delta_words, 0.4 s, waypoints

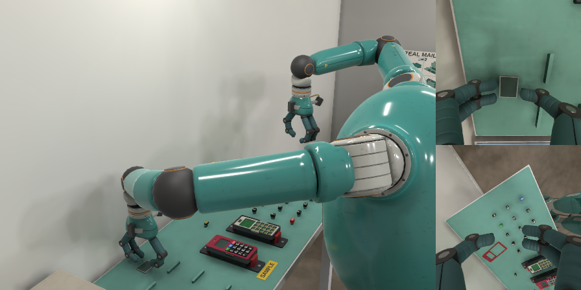R 245 568 1382, -1 100 0, 52 0 -86, 40, tips 0 -29 129, 12 28 130, -12 28 130. L -202 740 991, 1 100 0, 83 -1 -56, 33, tips 0 26 129, 12 -24 131, -12 -25 131. Base. Camera 1555, -1 39 92, 100 2 0

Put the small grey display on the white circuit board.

R right 0 open 1t500500500i500500500m500500500 L left 1 down 13 near 1 tipaway 0 open 1t500500500i500500500m500500500
